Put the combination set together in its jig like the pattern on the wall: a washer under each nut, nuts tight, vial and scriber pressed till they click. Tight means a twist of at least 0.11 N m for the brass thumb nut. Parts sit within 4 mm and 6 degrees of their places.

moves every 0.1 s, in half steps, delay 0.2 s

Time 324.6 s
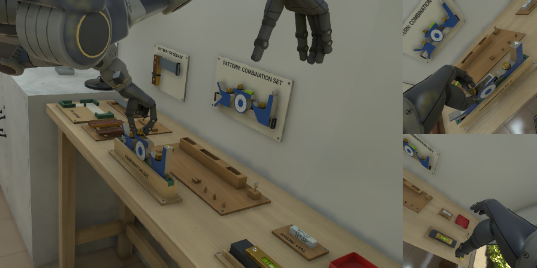C520 R532527418500600500583500556096t515488623i521606624m504606625r487607622l472604602e480506460 L463606521500600499411500455014t514468624i525437625m506441624r489457556l478458551e366570536

hold
hold
hold
Lm500498501r500501501l500501501
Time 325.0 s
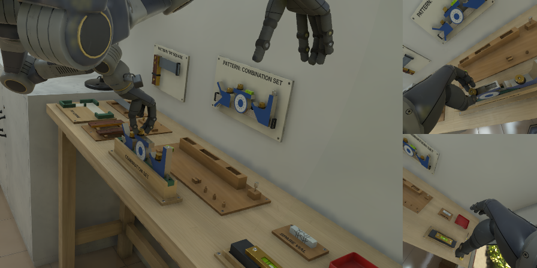C520 R533527418500600500583500556096t515488623i521606624m504606625r487607622l472604602e480506460 L463606520500600500429500430015t514468624i525437625m506440624r489457556l478458551e374578531

L500500497t500501500i499500500r501503503l500500503
Lt501501500m500498501r500502506l500501504
Ll502503504
Lm500499500r500500503l501502504
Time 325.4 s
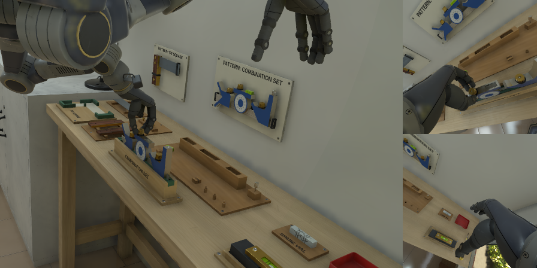C520 R533527418500600500583500556096t515488623i521606624m504606625r487607622l472604602e480506460 L463606521500600500429500430015t514468624i525437625m506439625r490459557l478459552e374578531

Lr500500502l501501503
Lr500500502
Lt500496500i500504500m500504500r500500504l500500502
Lr500500503
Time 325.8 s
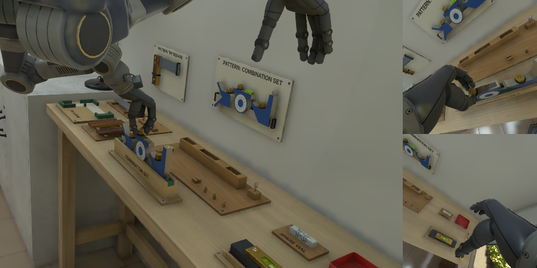C520 R533527418500600500583500556096t515488623i521606624m504606625r487607622l472604602e480506460 L463606521500600500429500430017t515469624i524437625m506437625r490460563l479461558e374578531

Lt500501500i500499500m500499500
Lt500497499i499501500m500500499r500500499
Lt501495498i499502499r500500497l501500497
Lt500495499m500502500
L499500498500524500500r500500497e481476518
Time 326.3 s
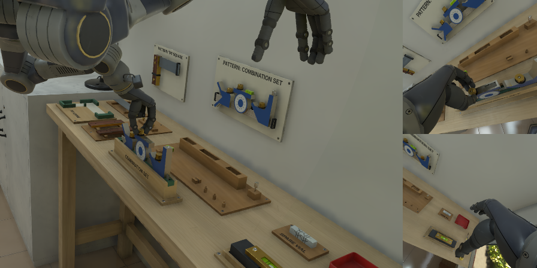C520 R533527418500600500583500556096t515488623i521606624m504606625r487607622l472604602e480506460 L463606520500600500429500430013t515467624i524439625m506439624r490460565l478461559e374578531

L499500498500566500500r500500497l500499498
L497500500500592500500t500495499i500503500
L496500498498600501500t501494498i500503499m500501499r500499498l500499498
L497500497498596501500t501493498i499504499m500502499r500499497l500499498
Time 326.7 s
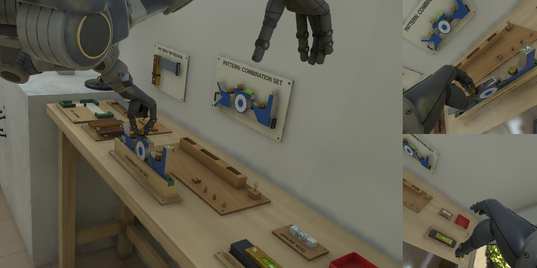C520 R533527418500600500583500556096t515488623i521606624m504606625r487607622l472604602e480506460 L463606520499600500410499456011t515466624i523439625m506441624r490460561l479460556e369572535

L500500500499588498500t500492497i499505498m500503499l500499498
L500500500499582498500t500491497r500499497l500499498
L500500500499580498500l500499498
L500498500499582498500
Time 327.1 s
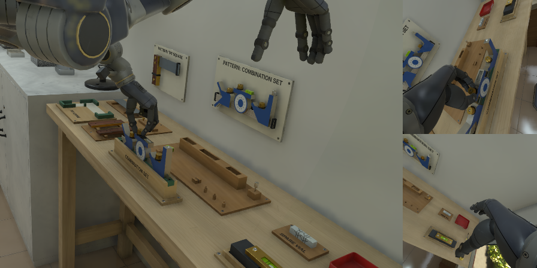C520 R533527418500600500583500556096t515488623i521606624m504606625r487607622l472604602e480506460 L463606521499600501403499523010t516465623i524439625m506441624r490459558l478459553e363551546

L502498499500586500500r500499499
L500498497500594500500
L500498497498602501500t499496499i499504499m500501500l500500499
L500500497498604501500r499499499e602492514
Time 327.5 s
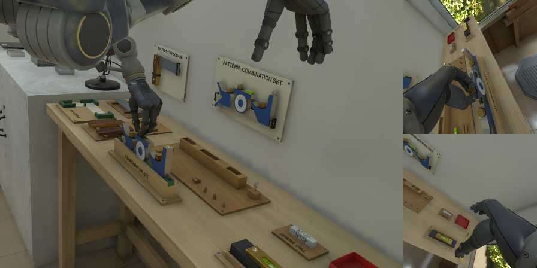C520 R532527418500600500583500556096t515488623i521606624m504606625r487607622l472604602e480506460 L463606521499600501435499576009t516465623i524439625m506441624r490458557l478458551e371546551

L500500497500604500500t499495499m500502500
L500498497500604500500e608480502
L497498497500604500500
L497500497500604500500e601476487
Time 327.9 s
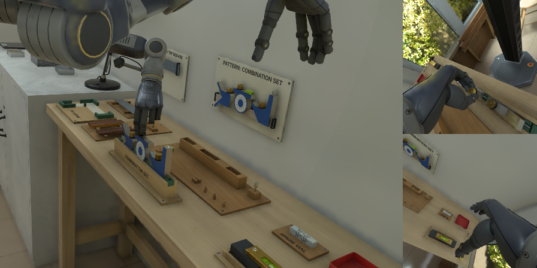C520 R533527418500600500583500556096t515488623i521606624m504606625r487607622l472604602e480505460 L463606521500600500507500600010t515465624i523439625m506441624r490457556l478458551e391545553

L499500498500602500500
L500500497500602500500e586468478
L500500497500586500500e568452482
L499498498500548500500
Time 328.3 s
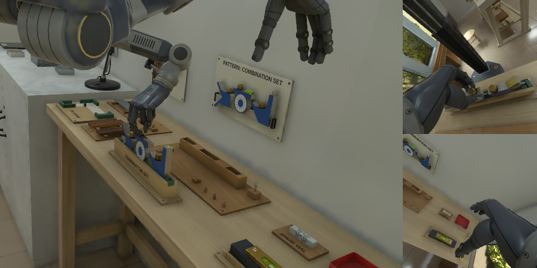C520 R533527418500600500583500556096t515488623i521606624m504606625r487607622l472604602e480505460 L464606521500600499575501567010t515465624i523440625m506441624r489457556l478458551e412541551

hold
hold
hold
hold
